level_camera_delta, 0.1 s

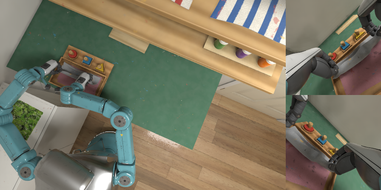R -325 987 189, 0 100 0, 40 0 92, 0, tips 16 41 122, 22 55 125, 4 55 124. L -494 976 255, 0 100 -1, -40 -1 -92, 0, tips 15 -43 123, 21 -50 125, 4 -52 126. Base. Camera 1932, 0 99 11, 100 0 0

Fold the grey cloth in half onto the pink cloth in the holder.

R506466514500500500500t501512495i499489496m500496498 L508462517500500500500t502487495i499510495m501506497
